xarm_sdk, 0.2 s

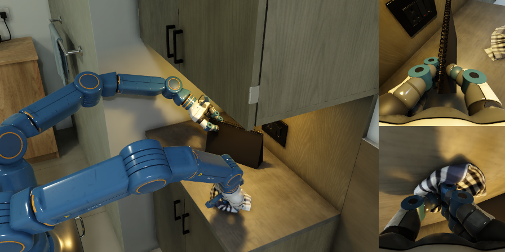R 654 -109 26, 32 33 -89, -17 94 29, 0, tips 0 -11 114, 17 4 117, -17 4 118. L 755 189 125, 58 -56 -59, -75 -66 -11, 8, tips 0 18 116, 15 -10 121, -15 -14 119. Camera 147 -874 862, 36 77 -52, 90 -43 -1
right.set_servo_cartesian([653.8, -108.7, 26.3, 161.6, 21.1, -176.8])
right.set_gripper_position(0)
right.move_thumb(0.0, -10.5, 113.5)
right.move_index(17.5, 3.5, 117.5)
right.move_middle(-17.2, 4.3, 117.8)
left.set_servo_cartesian([754.7, 189.2, 125.3, -169.1, -53.4, -57.4])
left.set_gripper_position(56)
left.move_thumb(0.0, 17.7, 116.5)
left.move_index(15.4, -10.4, 120.6)
left.move_middle(-14.7, -14.5, 119.5)

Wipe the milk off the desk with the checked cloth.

right.set_servo_cartesian([660.8, -127.2, 18.9, 162.3, 21.0, -176.6])
right.move_thumb(0.0, -3.8, 109.6)
right.move_index(15.3, -7.4, 110.4)
right.move_middle(-15.2, -3.6, 112.9)
left.set_servo_cartesian([755.6, 189.3, 120.8, -169.1, -53.2, -57.3])
left.set_gripper_position(0)
left.move_thumb(0.0, 12.8, 115.1)
left.move_index(15.2, -9.0, 118.9)
left.move_middle(-14.9, -10.8, 118.0)
